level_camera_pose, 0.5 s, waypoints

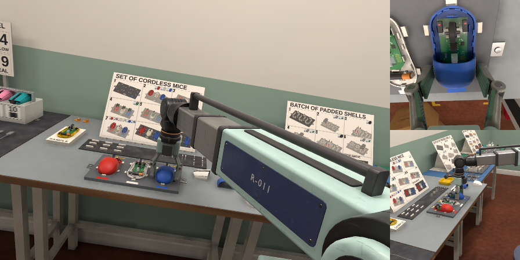R -29 446 790, 0 100 -2, 100 0 -3, 67. Camera 1275, 5 33 94, 99 -16 0
R493612447500600498600500497067

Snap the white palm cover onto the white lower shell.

R493608447500600498600500497072
